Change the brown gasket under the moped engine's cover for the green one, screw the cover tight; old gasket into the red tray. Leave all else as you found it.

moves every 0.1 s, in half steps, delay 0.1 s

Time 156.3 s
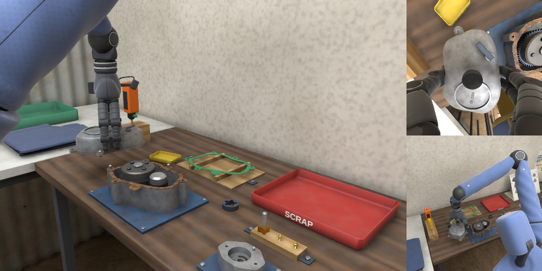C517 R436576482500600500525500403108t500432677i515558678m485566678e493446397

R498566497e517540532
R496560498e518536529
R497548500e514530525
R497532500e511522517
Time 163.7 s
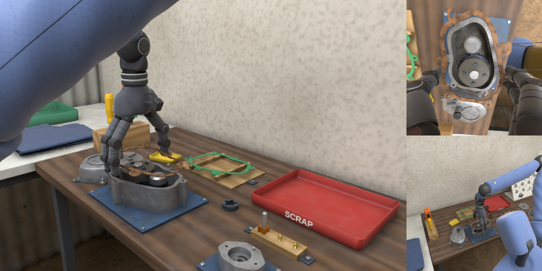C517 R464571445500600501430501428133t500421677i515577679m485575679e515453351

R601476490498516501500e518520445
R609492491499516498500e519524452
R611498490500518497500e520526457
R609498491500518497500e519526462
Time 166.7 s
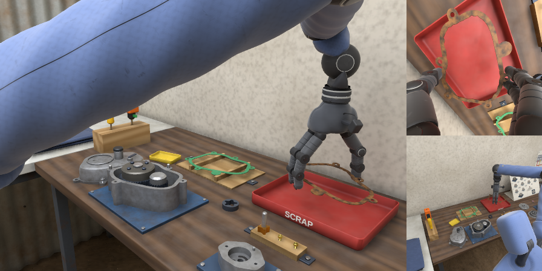C517 R574582435500600500402500479133t500421677i515577679m485575679e530476336

hold
hold
R486514501
R475530504500502500500
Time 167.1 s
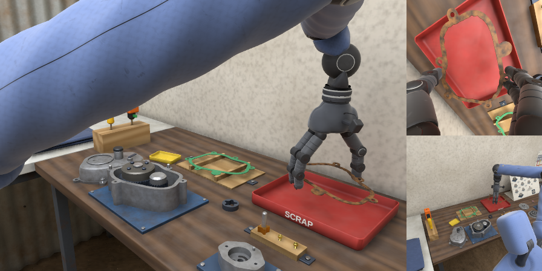C517 R573583435500600500402500479133t500421677i515577679m485575679e531476336

R477540503
R486540501
R492540499
R497534500
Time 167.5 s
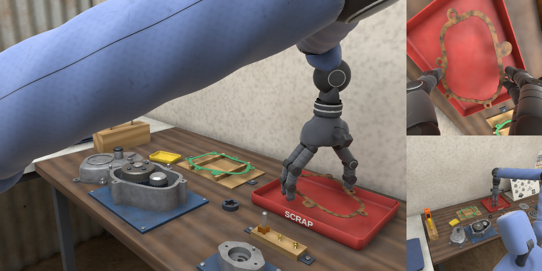C517 R570592435500600500402500480133t500421677i515577679m485575679e533481335

R497518500t500504501i500497500m500498500
Rt500498500i500503500m500504500
Rt500494500i500507500m500508500
Ri500507500m500508500
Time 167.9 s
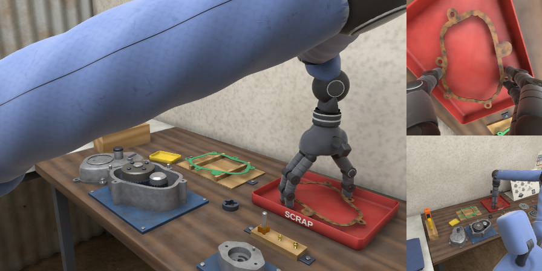C517 R570595435500600500402500480140t500418677i515580678m485580679e533482335

Rt500496499m500506499
hold
Rm500500499
Ri500499500m500499500
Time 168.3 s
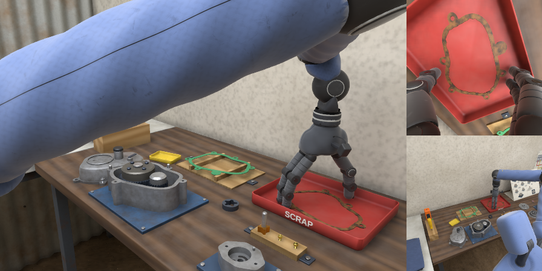C517 R570595435500600500402500480148t500414676i515585678m485584678e533482335

hold
hold
R497464500e492484503
R497430500t500496501i500504500m500504500e484468502
R494400502i500505500m500505500e480458503
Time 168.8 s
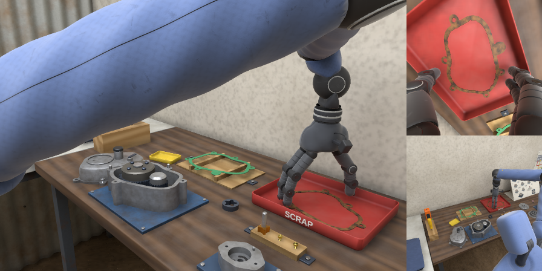C517 R570588436500600501402500480150t500413676i515585678m485585678e532478335

R489394506e477458510
R467406526500492500500t500499500e477456526
R441432548498482501500
R423462567497478500500
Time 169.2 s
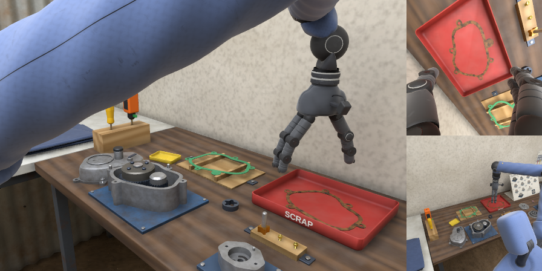C517 R564569441500600501403500474152t500410677i515589678m485589678e526469338

R415486576499476498500
R412498576500476500500e488486560
R412496576501474502500e486484564
R411496577501474502500e483486566
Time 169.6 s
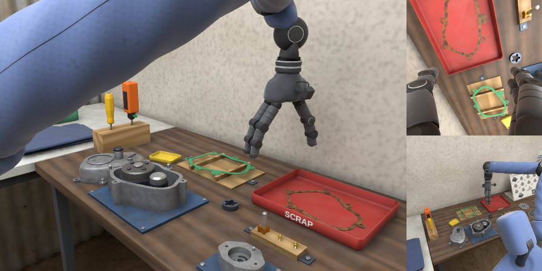C517 R547568457500600500410500457152t500409677i515589678m485589678e523464351

R411496577501476502500
R409498576500476500500
R412496576500476500500
R414498575501476502500e477490571
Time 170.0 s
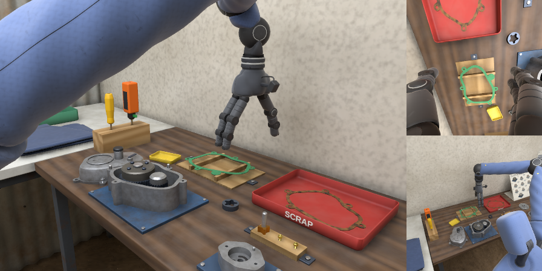C517 R528568473501600499419500442152t500409677i515589678m485589678e518461366

R414502575501476502500e474492571
R418516571501476502500e480502569
R428536561501478502500
R454554538501486502500
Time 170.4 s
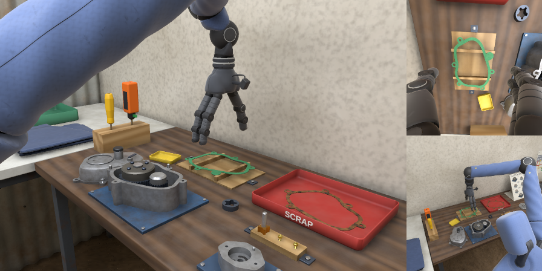C517 R512572488500600499430500429152t500409677i515589678m485589678e513460381

R479558516
R494538502
hold
hold
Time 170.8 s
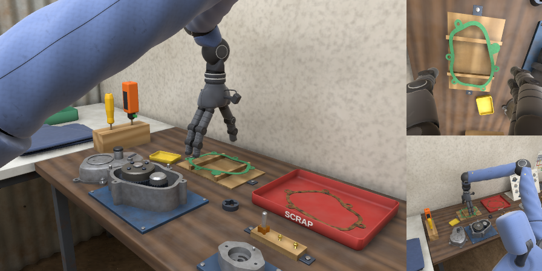C517 R509580491500600500431499427152t500409677i515589678m485589678e515465385

hold
R498518501502500499500
R500538503
R500550503e511526514
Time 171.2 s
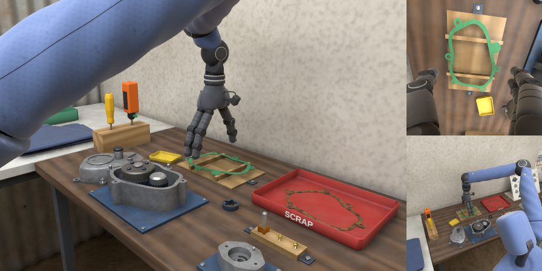C517 R509584491500600500431500427152t500409677i515589678m485589678e516467385

R500548503
R497544500
R497534500
R497520500
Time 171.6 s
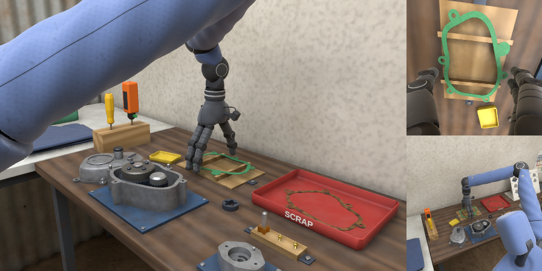C517 R510594491500600500431500427152t500409677i515589678m485589678e518471387

hold
hold
Rt500504500i500496500m500495500
Rt500512500i500488500m500488500
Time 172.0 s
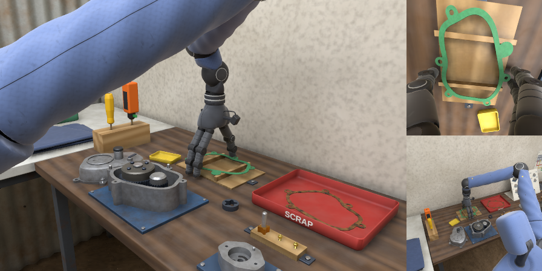C517 R510595491500600500431500427152t500410677i515588678m485588678e519472387

Rt500512500m500488500
Rt500510500i500490500m500489500
Rt500498500i500501500m500501500
Rt500499502i500500501m500499501
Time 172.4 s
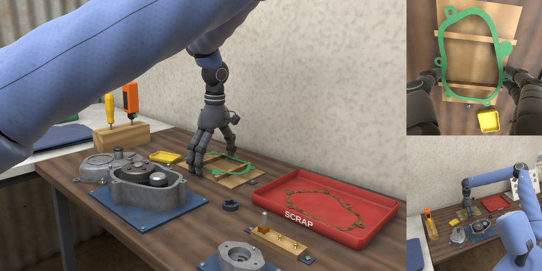C517 R510595491500600500431500427136t500419676i515578678m485577678e519472387

Rt500503503i500497502m500497502
Rt500509502i500492501m500492501
Rm500493501
R497494500
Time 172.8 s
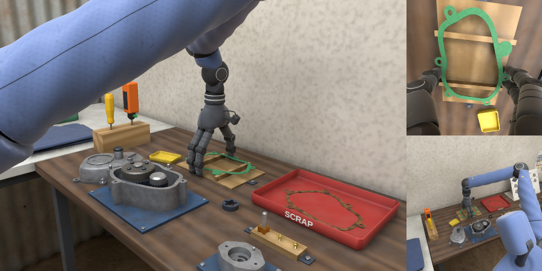C517 R510595491500600501431501427134t500419678i515576679m485575679e519472387

R497486500t500508501i500494501m500495501
R497460500
R497434500
R497408500e476456488
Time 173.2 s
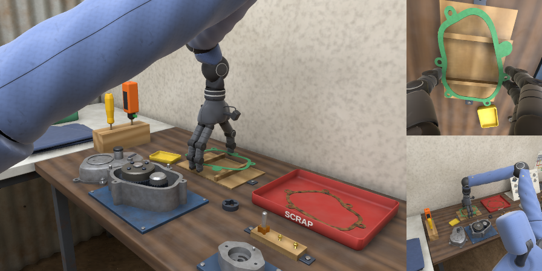C517 R510588491500600501431501427133t500420677i515576678m485575679e517469386

R494398495
R478400482
R462420464
R441452444
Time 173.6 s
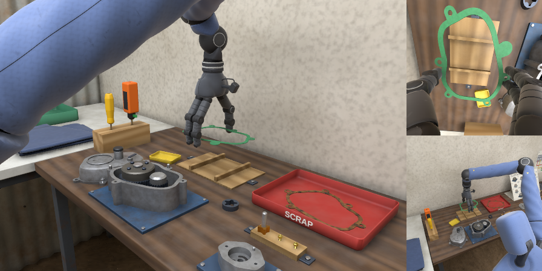C517 R506569487500600501431501427133t500420677i515576678m485575679e513459379

R426480431e505484451
R421498425e508490451
R418498424e510494451
R420500423e513500455
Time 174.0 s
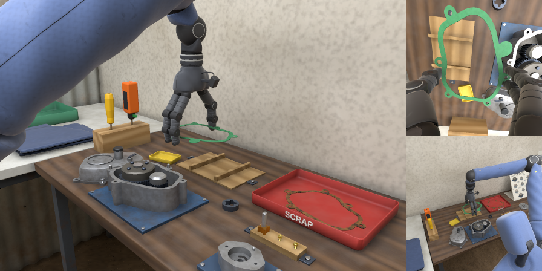C517 R490567473501600501431502427133t500420677i515576678m485575679e514455368

R419500421e510500454
R417500423e508500458
R417500423e506500462
R418502424e504500466
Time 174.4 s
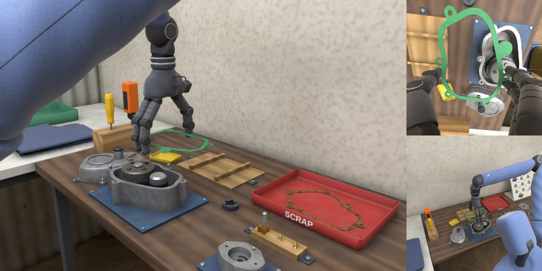C517 R474567457501600501431502427133t500420677i515576678m485575679e515454358

R422510429
R445528449
R469544473
R488534491
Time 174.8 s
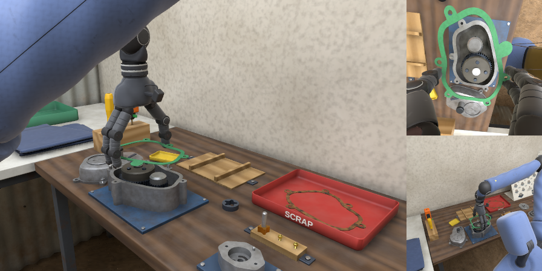C517 R462572446501600501431502427133t500420677i515576678m485575679e517456356

hold
hold
hold
R497514500500502500500
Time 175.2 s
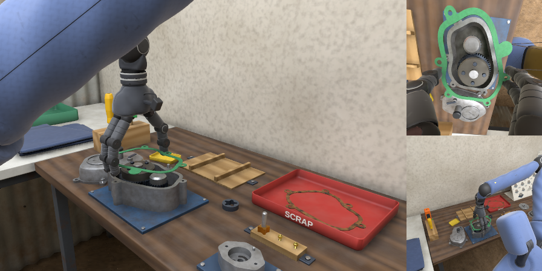C517 R462574445500600501431501427133t500420677i515576678m485575679e517457356

R497532500499504498500e508514514
R498536501e509514515
R497528500e510516510
R496520498500500500500e511516504
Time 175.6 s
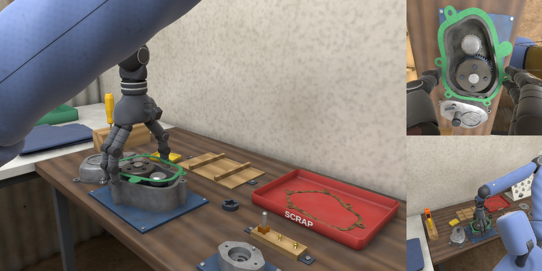C517 R462581446501600500430500428133t500420677i515576678m485575679e518459360

R498516497e510514503
R497508500t500503501i500498501m500499501e507508499
Rt500498501i500505501m500506501
Rt500495500i500507500m500511499
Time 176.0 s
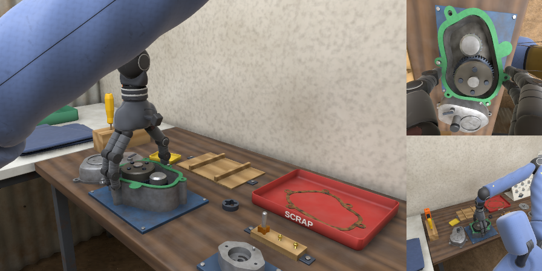C517 R462583445500600500430500428137t500419677i515578679m485577679e519460360

Ri500509499m500510499
Rt500494499i500507499m500507499
Ri500504499m500502499
Ri500501500
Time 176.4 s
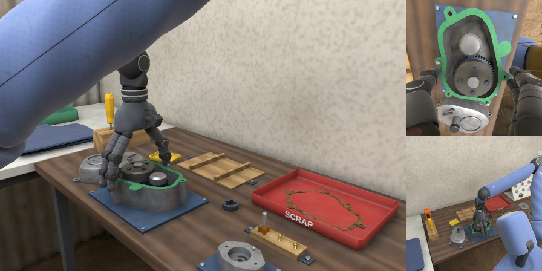C517 R462583445500600500430500428152t500412677i515588678m485588678e519460360

Rm500499500
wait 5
R498500501
hold
R497498500
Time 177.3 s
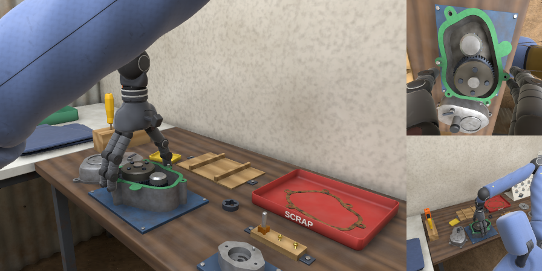C517 R462583446500600500430500428152t500411676i515587678m485587678e519461361

hold
hold
R497466500
R496436501t500505500i500496500m500495500
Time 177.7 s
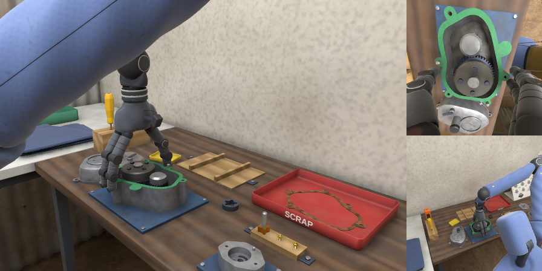C517 R462581446500600500430500428152t500411676i515587678m485587678e519460360

R491416507500496500500i500495500e479464473
R484418515500490500500t500505500i500495500m500495500e472460487
R476442528500480500500t500503500i500496500m500497500
R471474535499468498500t500501501i500499501
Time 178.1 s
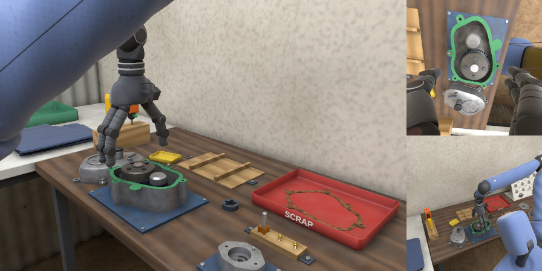C517 R459566449500600501436501423141t500417677i515581678m485580678e513452357

R468492543499462498500t500504502i500497501m500496501
R464496545500462500500t500499500i500499500m500499500
R463498547500462500500t500502500i500497500m500498500e478490550
R464498545500462500500t500500499i500500499m500501500e474488551
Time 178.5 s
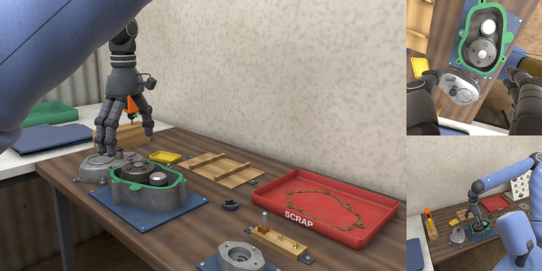C517 R453565458501600500459500409138t500418677i515579679m485578678e508449368

R463498547500462500500t500502500i500499500m500499500e475490550
R463498547500462500500t500500499i500501499m500502499e478494550
R463498547500462500500m500501500e475494550
R463498547500462500500e476494547
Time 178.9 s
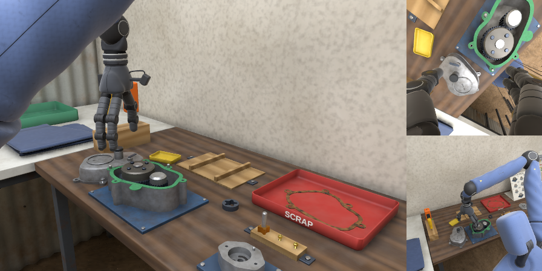C517 R446565468501600499487499401137t500420677i515579678m485579678e501446380

R463498547503462500500i500501500m500501500e473494544
R463498544503462500500
R466502541500464500500
R470510536500466500500
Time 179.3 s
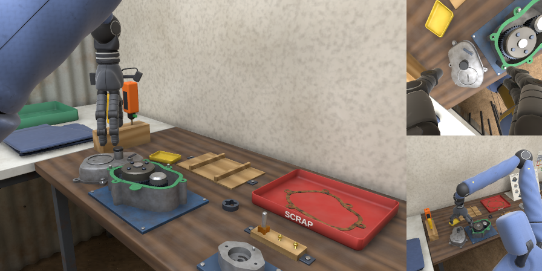C517 R439566478501600499515499401138t500419677i515580678m485580678e494444390

R478530527500478500500
R487542515503490500500
R493532508
hold
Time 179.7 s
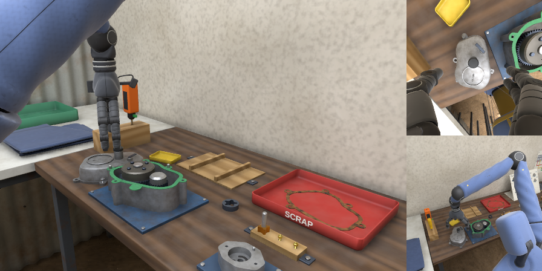C517 R436573482501600500525500403138t500419676i515580678m485580678e494447397

R496498498500500500500
hold
R497502500
R497524500e506512511
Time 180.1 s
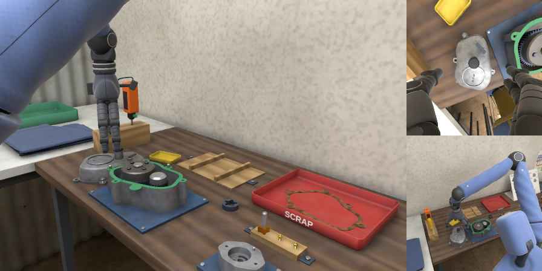C517 R436573482501600500525500403138t500419676i515580678m485580678e494448397

R496550498500502500500t500503500i500497500m500497500e513526520
R496570498t500505501i500496501m500497501e518538529
R497576500501500502500t500502500i500497500m500498500e520544532
R497568500t500504501i500497501m500497501e519540531
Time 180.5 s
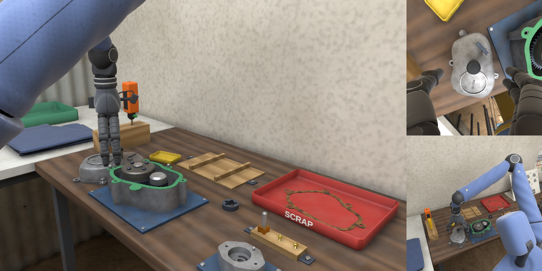C517 R436586482500600500525500403132t500423677i515577678m485577679e496454403

R497554500t500499500i500500499m500499500e515534526
R499530498t500503501i500497501m500497501
R498510497t500498499i500501499m500502499
Ri500501500m500501499
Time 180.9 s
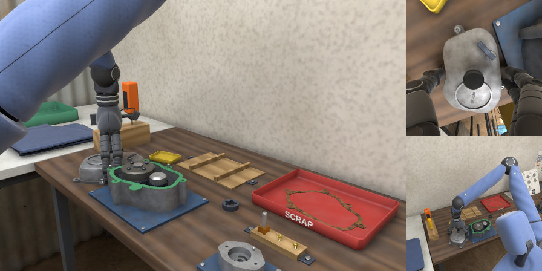C517 R436594482500600500525500403128t500424677i515575679m485575679e498458406

Rt500502499i500497499m500498499
Rt500512500i500488500m500489500
Rt500512500m500488500
Rt500509500i500488500m500488500
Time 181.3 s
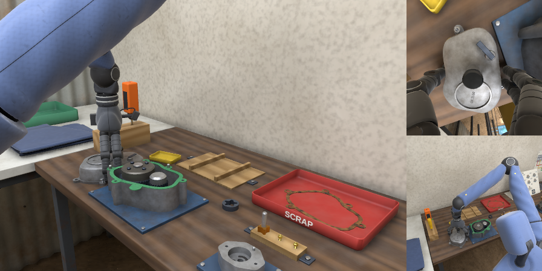C517 R436594482500600500525500403114t500431677i515566678m485569678e498458406

Rt500498500i500498500m500498500
Rt500507502i500494501m500491501
Rt500517502i500489501m500485502
Rt500521501i500486500m500482501
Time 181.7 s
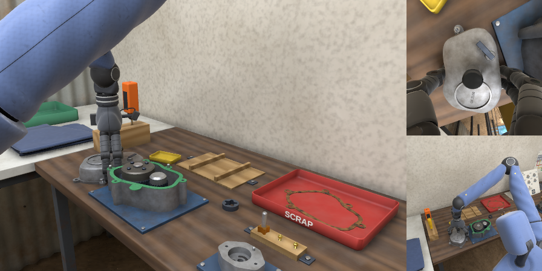C517 R436594482500600501525501403110t500431677i515560679m485568678e498458406

Rt500523500i500483499m500477500
R497494500t500524499
R497488500m500477500
R496478501
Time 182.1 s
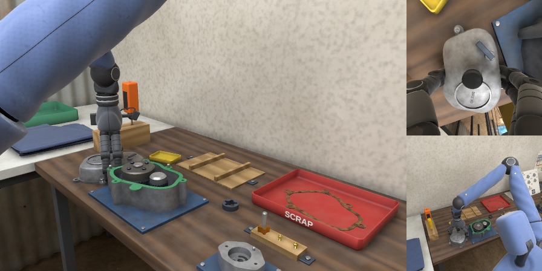C517 R436594482500600501525501403109t500432677i515559678m485567678e498458406

R496470501
R497464500
R499462498
R497472500
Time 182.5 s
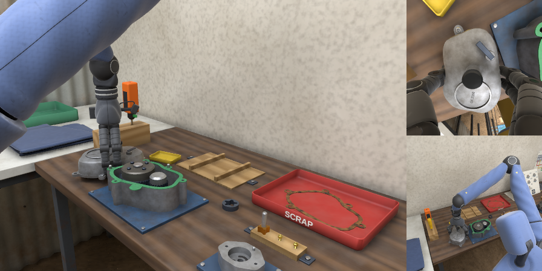C517 R436588482500600500525500403109t500432677i515559678m485567678e497455403

hold
hold
hold
hold
R499472498
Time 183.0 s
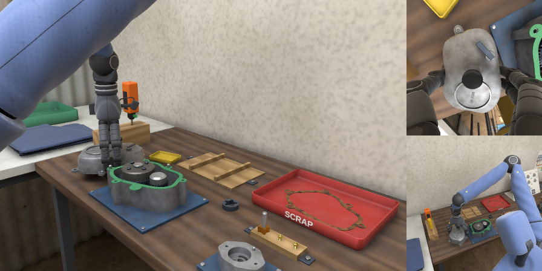C517 R436587482500600500525500403109t500432677i515559678m485567678e497454403

R497448500e490476477
R497428500e485466471
R498420497e485466468
R504416495e489466460
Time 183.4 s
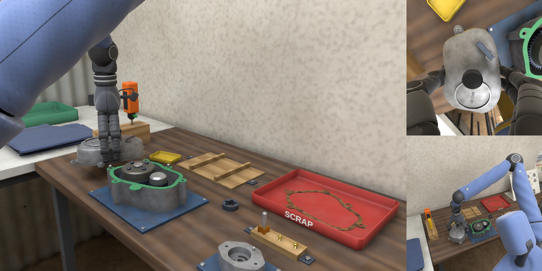C517 R435576482500600501525500403109t500432677i515559678m485567678e495448397

R507424489498504501500e492470458
R512444480498514501500
R519468472500524500500
R527486464500528500500
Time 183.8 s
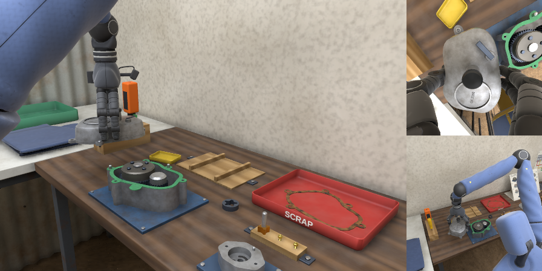C517 R438563479500600500518500402109t500432677i515559678m485567678e495444388

R531492458500530500500
R531494455499530498500
R531496455499530498500e527508454
R532494457500530500500e528508451
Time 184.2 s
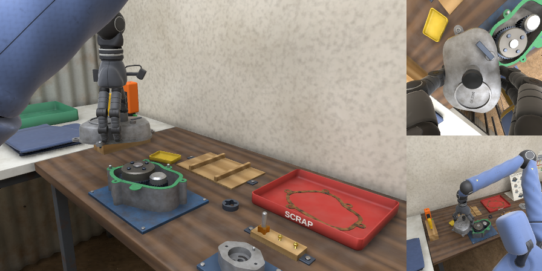C517 R445563470500600501496501400109t500432677i515559678m485567678e502445378

R533494454500530500500e531512448
R531494455500530500500e529512449
R531496455500530500500e526514449
R532494457500530500500e525514448
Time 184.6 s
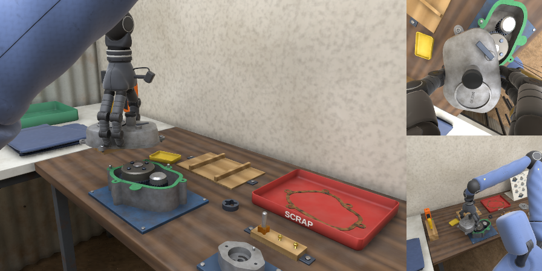C517 R452563460499600501474501403109t500432677i515559678m485567678e508448367

R532494457499530498500e525516450
R532494457499530498500e524516449
R531494455500530500500e523516444
R531494455500530500500e523516444
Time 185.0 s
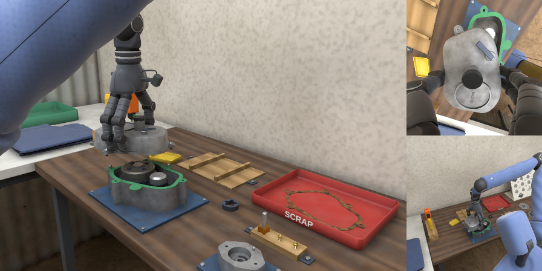C517 R460563451500600501453501412109t500432677i515559678m485567678e513451355

R531494458500528500500e519516447
R526502465499524498500
R519512472499520498500
R509524485
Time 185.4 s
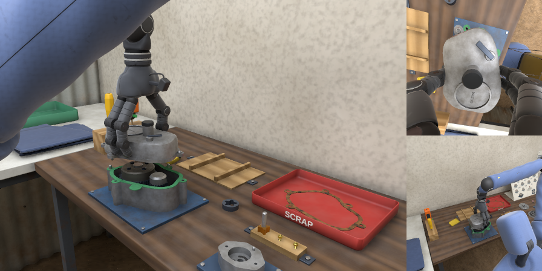C517 R466564443500600502437501422109t500432677i515559678m485567678e516454347

R501530494
R497520500500500500500
hold
hold
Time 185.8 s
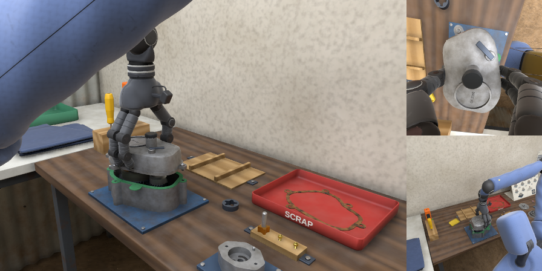C517 R467570442500600501434501424109t500432677i515559678m485567678e518457348

hold
hold
R497496500
R497500500
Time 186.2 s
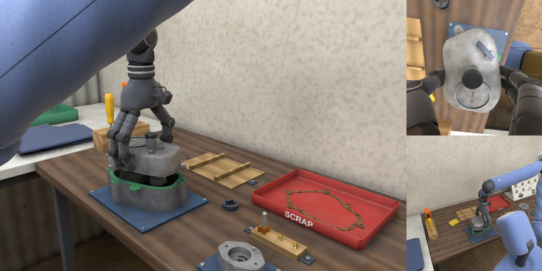C517 R467570442500600501435501424109t500432677i515559678m485567678e518457348

R497504500
R497506500
R497506500e503504500
R497504500e503504500
